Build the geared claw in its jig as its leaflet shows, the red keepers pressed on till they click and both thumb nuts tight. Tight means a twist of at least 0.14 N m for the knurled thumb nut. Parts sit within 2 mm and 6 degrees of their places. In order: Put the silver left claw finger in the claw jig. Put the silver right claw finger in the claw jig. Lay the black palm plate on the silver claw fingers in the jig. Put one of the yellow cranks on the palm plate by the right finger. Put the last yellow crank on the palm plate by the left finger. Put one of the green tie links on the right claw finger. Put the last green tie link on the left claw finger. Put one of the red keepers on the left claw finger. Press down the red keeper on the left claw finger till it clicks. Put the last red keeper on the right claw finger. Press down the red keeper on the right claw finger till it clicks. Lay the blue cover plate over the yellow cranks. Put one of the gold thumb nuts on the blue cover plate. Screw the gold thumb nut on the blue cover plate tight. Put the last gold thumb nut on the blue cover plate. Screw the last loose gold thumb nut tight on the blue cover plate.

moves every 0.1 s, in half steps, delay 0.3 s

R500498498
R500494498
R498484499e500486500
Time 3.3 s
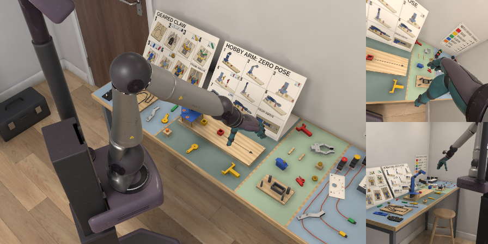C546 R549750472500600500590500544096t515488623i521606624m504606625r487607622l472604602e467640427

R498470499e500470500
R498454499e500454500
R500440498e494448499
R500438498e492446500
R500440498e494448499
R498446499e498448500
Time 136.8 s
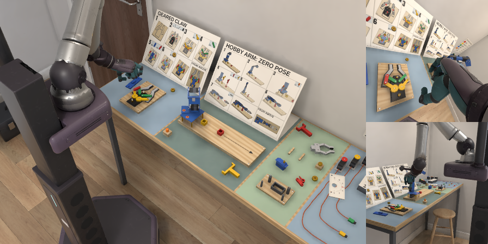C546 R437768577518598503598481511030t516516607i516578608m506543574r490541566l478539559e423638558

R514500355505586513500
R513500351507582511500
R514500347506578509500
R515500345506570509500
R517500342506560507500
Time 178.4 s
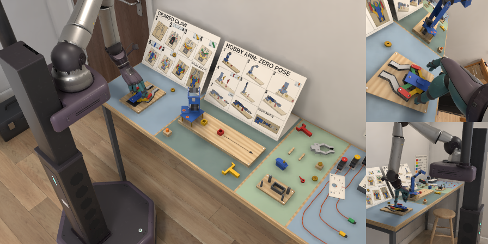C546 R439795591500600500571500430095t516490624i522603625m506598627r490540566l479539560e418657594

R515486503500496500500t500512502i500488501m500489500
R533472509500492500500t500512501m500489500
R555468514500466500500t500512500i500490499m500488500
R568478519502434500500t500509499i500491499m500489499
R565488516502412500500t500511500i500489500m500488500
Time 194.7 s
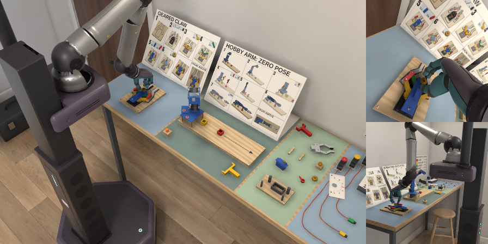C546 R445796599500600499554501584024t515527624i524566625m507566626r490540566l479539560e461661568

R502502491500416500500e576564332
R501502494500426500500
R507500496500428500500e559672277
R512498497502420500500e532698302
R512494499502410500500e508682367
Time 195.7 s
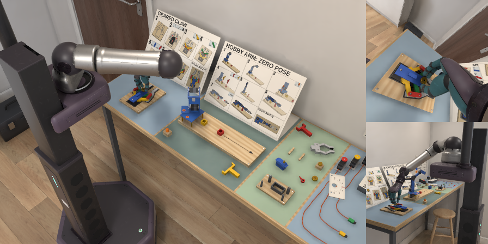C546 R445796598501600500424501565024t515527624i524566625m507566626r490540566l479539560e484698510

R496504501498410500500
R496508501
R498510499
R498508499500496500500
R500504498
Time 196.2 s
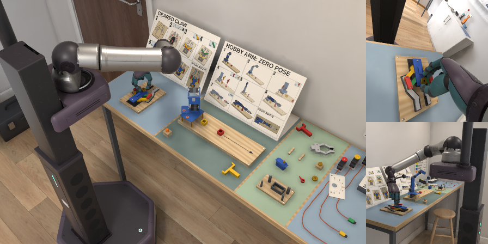C546 R445796599500600501403500478024t515527624i524566625m507566626r490540566l479539560e482705530

hold
hold
R502502500t500504500i500495500m500494499
R502504500
Rt500504500i500494500m500494500
Rt500499500i500494500m499500500
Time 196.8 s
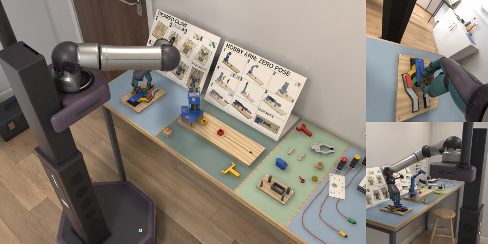C546 R445798599500600500404500471024t515527624i524566625m507566626r490540566l479539560e482706533

Rt500501500i500499500m500499500
R500502498t501506499i499498499m500497499r500500499l500501499
Rt501511497i499497498m500495498r500500497l501500497
R500502498500508500500t501508498
R500502498500546500500t501508498i499495499m500494498r500500497l501500497e504508456
R500502498500590500500r500500497l501500497
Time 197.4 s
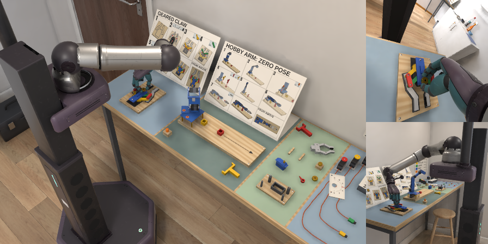C546 R445798599500600500404500472017t515530624i524561626m506562626r490540566l479539560e482706533

R499500496500622500500t501509498i499495499e505500382
R501500496500632500500t501510497r500500497l500500498
R500500498500630500500t502511497i499494498m499493497r500500497l500500498e500466403
R500502498502624500500l500500498
R500502498502608500500r500501498l500501498
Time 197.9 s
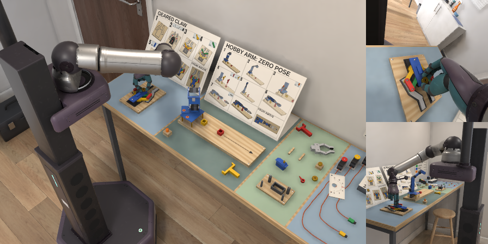C546 R445799599500600500401500511015t515531624i524560626m507561625r490540561l480539555e483706522

R499502496502586500500
R495502497500568500500
R495500497500558502500t501511497r499501499l500501499e467336684
R498498499502558501500e447360695
R500498500502570500500
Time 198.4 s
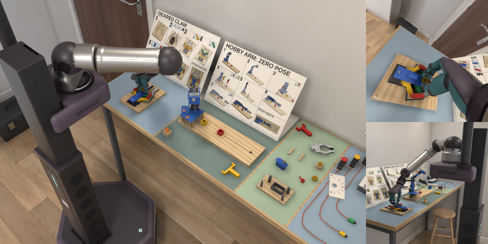C546 R445799599500600499443501582014t515532624i524560625m506561625r490540558l479540552e484691513

R502498500500584498500m500494498r500501499l500501499
R504500499499598496500
R504500499499612496500
R503500497499622496500
R503500497497630497500
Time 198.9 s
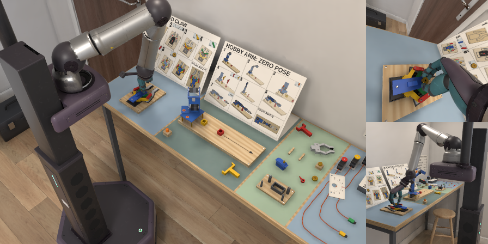C546 R445799599498600500488499599014t514531624i524560625m506561625r490541557l478541551e473665549

R501500496497634497500
R499500496498638499500
R499500496498638499500
R499500496498638499500e476528538
R500500498498638499500
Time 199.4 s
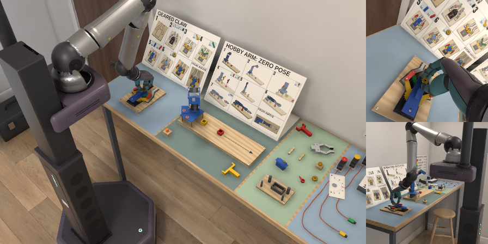C546 R445799599499600501569500572014t514531624i524560625m506560625r490542556l478542551e460665571

R498500499498638500500
R498500499498638500500
R498500499500638500500
R498500499498638500500e532550480
R500500498500638500500t504512497r500501500
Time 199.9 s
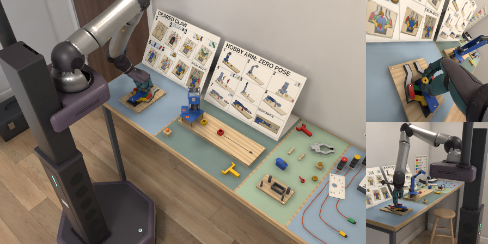C546 R445799599500600501598500480014t514531624i524559625m506560625r490542556l478542551e455671579

R500500498500638502500
R500500498500638502500
R500500500500638502500e551542439
R502500500500638502500e558546423
R502500500500632502500
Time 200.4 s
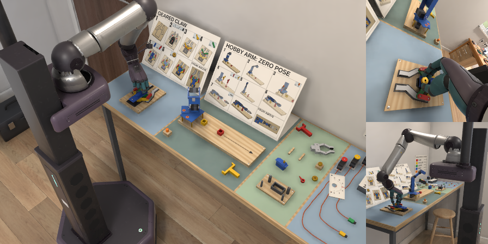C546 R445799599501600500535500406014t514531624i524559625m506560625r490542556l478542551e461680575

R502500500500594502500
R502500500500550500500
R500500498500516500500
hold
hold
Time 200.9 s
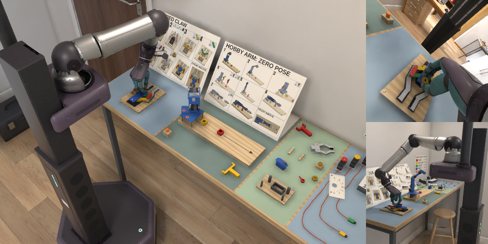C546 R445799599500600500444500417014t515531624i524560625m506560625r490543556l478542551e472688561

Rt502509498i499496499m500496499
Rt501503500i500499500m500499500
Rt500499500i500501500m500501500
Rt500497500i500503500m500503500
Rt500496500i500504500m500504500
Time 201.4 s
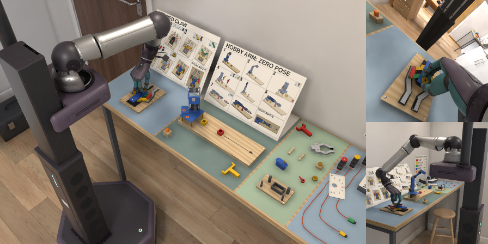C546 R445799599500600500439500421014t515531624i524560625m506560625r490543556l478542551e473688560

hold
Rt500499500
Rm500501500
hold
hold
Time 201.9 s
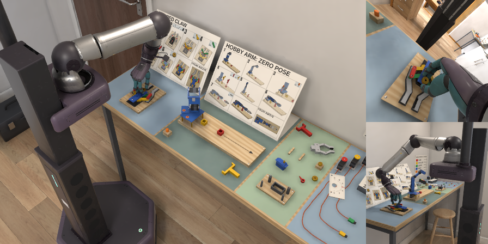C546 R445799599500600500439500421023t514527625i524564626m506564625r490543556l478542551e473688560

hold
R500496498
R500494498
R500488498i500501500m500501500
R500486498500492500500r500498503l500499501
R500486498500452500500t501500500i499501500m500501500r500498506l501498505
R500492498502406500500r500499504l500499504
R498496500500370500500r500500503l501499506
R498498500500356500500r500500502
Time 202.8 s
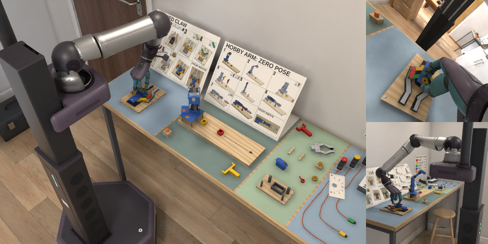C546 R445797599500600500439500420024t514527624i524565626m506566625r490542557l478541551e473687560

R500498500500352498500l501499504
R500498498500352498500r500500502l500500502
R500498498500352498500r500500502
R499498496500352498500r500500502l500500501
R499498496500352500500r500500502e469450517
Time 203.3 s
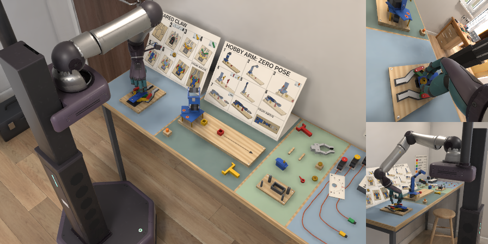C546 R445797599500600500520501402024t515527624i524566626m506566625r490541563l479539558e464682571

R499498496500352500500
R499498496500352500500e488456494
R499498496500354500500
R497498497500356500500e515466468
R497498497500358500500
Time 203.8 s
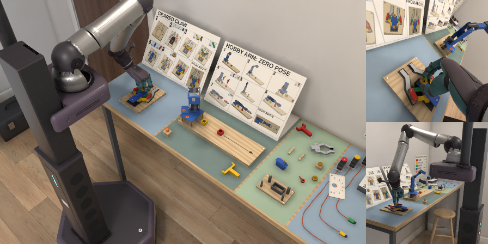C546 R445797599500600500596500473024t515527624i523566626m506566625r490541566l479539560e457671577

R497498495502360500500
R499498494502364501500e551478418
R499500494500370502500
R501500494500378502500
R500500492500386500500
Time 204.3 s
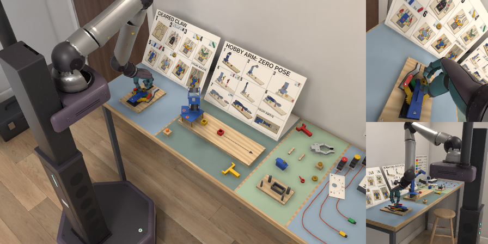C546 R445796599500600500571500571024t515527624i523566626m506566625r490541566l479539560e459663571

R502500491500402500500
R502500491500418502500
R501502494500430502500
R505502497500436500500e571650274
R512500497501432498500e545692278
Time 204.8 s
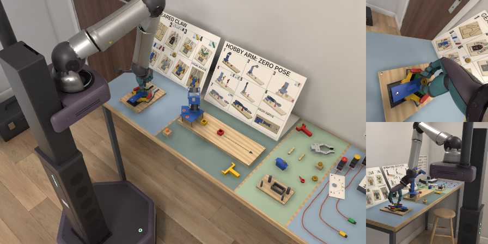C546 R444796599500600500490500599024t515527624i523566626m506566625r490541566l479539560e471662551

R512494499502422500500e516692330
R506492501502408501500e497658415
R500496500500392502500e494612499
R496498501500374502500
R496500501499360502500
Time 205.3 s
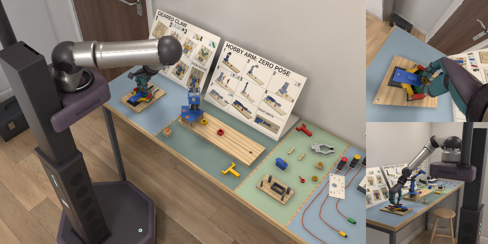C546 R445797598501600499441501581024t515527624i523566626m506566625r490541566l479539560e484690512

R496498501499354502500e496518634
R496498501498352500500
R496498499498352500500e481492646
R496498499498352499500
R498498500498352499500e467478631
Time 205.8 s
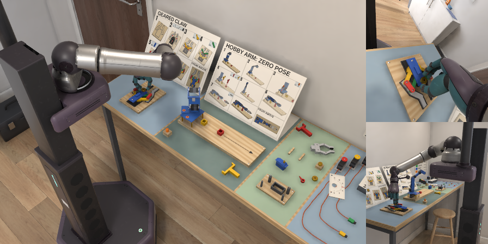C546 R446797598500600501400500503024t515527624i523566626m506566625r490541566l479539560e483706523

R498502500498382499500
R498506500500428498500
R500510498
R501510498
hold
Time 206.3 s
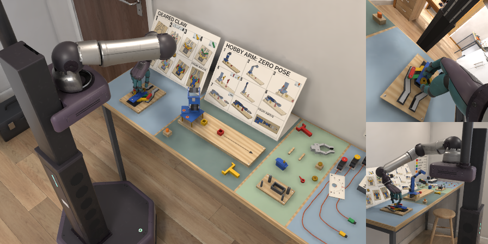C546 R445797599499600501448500414024t515527624i523566626m506566625r490541566l479539560e477703550

hold
hold
hold
hold
Rt500505500i500494500m500496500
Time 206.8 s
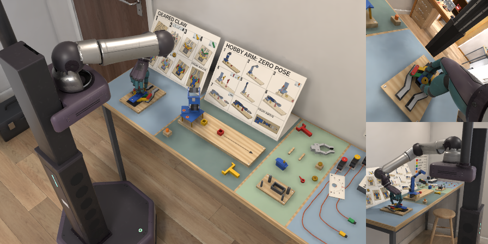C546 R445798599500600500460500409024t515527624i523566626m506566625r490541566l479539560e476703553

R498500499
Rt500505500i500494500m500495500
Rt500501500i500498500m500495500
Rt500502499i500497499m500499500
Rt500507498i499496499m500499499r500500499l500500499
Rt501510497i499495498m500498498r500500497l501500497
Rm500497498
Rr500500497
R500500498i499494499m500496499r500500497l500500497
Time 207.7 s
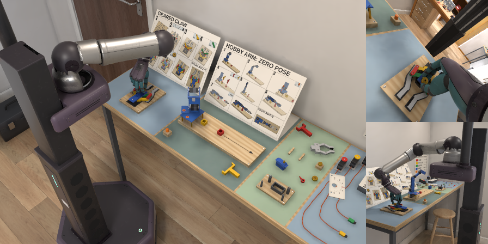C546 R445798599500600500460500409016t515530624i524560626m506562626r490541566l479539560e476703553

R500500498500504500500t500509498
R500502498500540500500i499494498r500500497
R500502498500586500500t501510498r500500497l501501498e519522440
R500500498500622500500t501511497i499494498m500496498l501501498
R500500498500636500500t502512497m500495498r500501498l500501498e528528381
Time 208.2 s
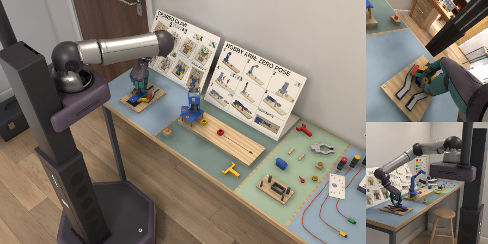C546 R445799599500600500459500409015t515531624i524560626m506561625r490541561l479539555e476703553

R500500498500638500500l500501498
R500500498500638502500i499493498r499501498e517516361
R500500498502640501500t503512497r499501499l500501499
R500500498502640501500e503494370
R500500498502634500500
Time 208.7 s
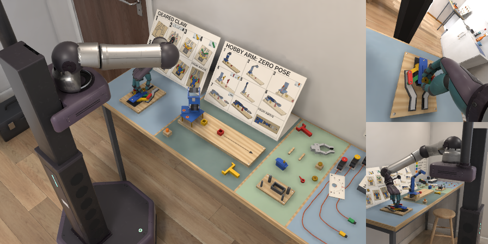C546 R445799599501600500407501464014t514532624i524560626m506562625r491541557l479541552e481707535

R500500498502628500500t503511497r500501499e501446424
R500500498502610500500
R500500498502586500500
R498502499502566500500
R495504497500554502500
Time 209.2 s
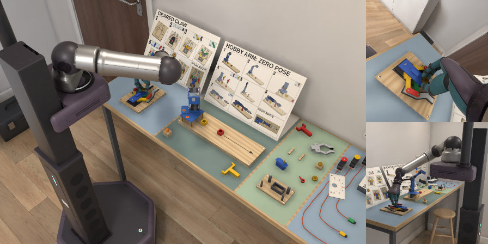C546 R445799598501600499419501559014t515532624i525560626m507562625r490542556l478541551e483703511

R495500497500550502500e461338696
R498498499502554501500
R502498501501566498500t504512497
R504498501501580496500
R504500499499590496500
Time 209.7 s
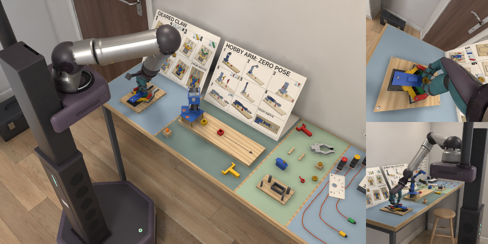C546 R445799598499600499459500591014t514532624i524559626m506562625r490543556l478542551e482677527

R504500499499604496500
R501500498500614498500
R501500498498626499500
R501500496497632497500
R499500496497638497500
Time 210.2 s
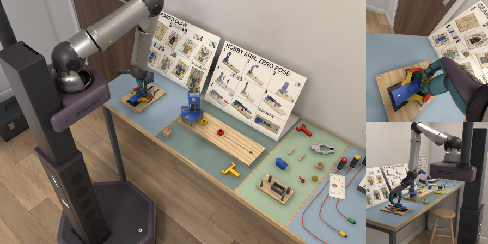C546 R445799599498600501516500599014t515531625i524559626m506560625r490543556l478542551e467663560

R499500496497640497500
R499500496498640499500
R499500496498640500500
R497500497498638500500e501534512
R498500499498638500500
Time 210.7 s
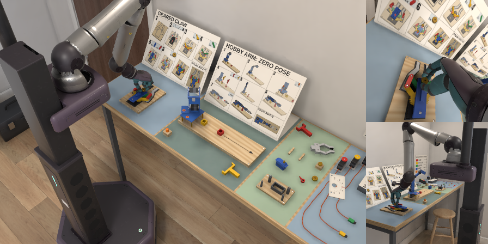C546 R445799599500600501590500543014t516531625i524559626m506560625r490543556l478542551e454666577

R498500499498638500500
R498500499500640500500e536550479
R500500498500640500500
R500500498500640500500
R500500498500640502500
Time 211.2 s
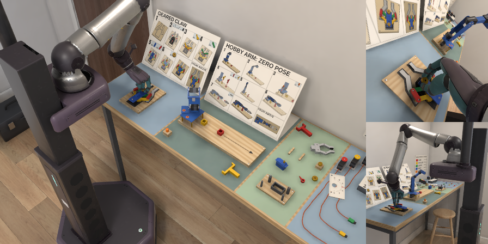C546 R445799599500600501584500446014t515531625i524559626m506560625r490543556l478542551e454673580

R500500498500638502500e555544438
R500500498500638502500t504513496m500497499
R500500498500634502500
R500500498500600502500
hold
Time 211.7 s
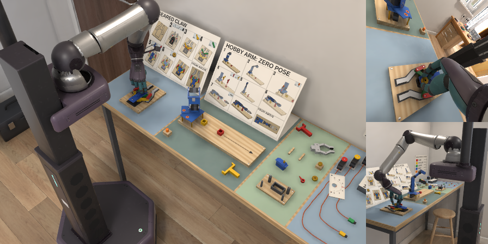C546 R445799599501600500498501400014t515531625i524559626m506561625r490543556l478542551e464682572

R500500498
hold
hold
Rt502507498i499496498m500498499
Rt500501500i500499500m500499500
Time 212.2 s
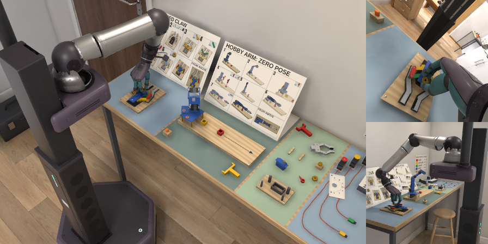C546 R445799599500600500439500421014t516532624i525560626m506561625r490543556l478542551e472686562

Rt500498500i500502500m500502500
Rt500496500i500504500m500504500
Rt500496500i500505500m500505500
hold
R500498498t500499500i500504500m500502500r500499501l500499501
hold
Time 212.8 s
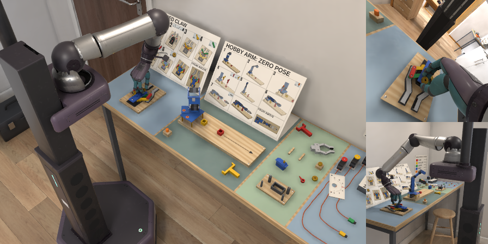C546 R445799599500600500439500421020t516529625i525563626m506564625r490543556l478542551e472686561

hold
R500496498
R500492498m500501501
R500486498r500500501l500500501
R500486498500480500500i499499500r500499504
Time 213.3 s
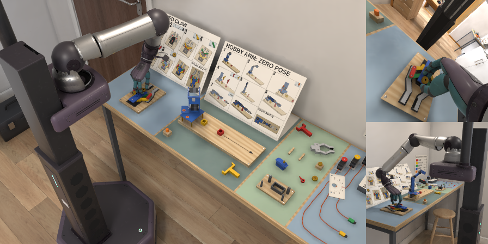C546 R445799599500600500439500421025t516527625i525568626m506566625r490542557l478541552e472686561

R500488498500436500500l501499505
R498494499500394500500
R498496499500368500500t499500500i500499500r500500505
R498498499500360498500l500500502
R500498498500358498500r500500504l500500502
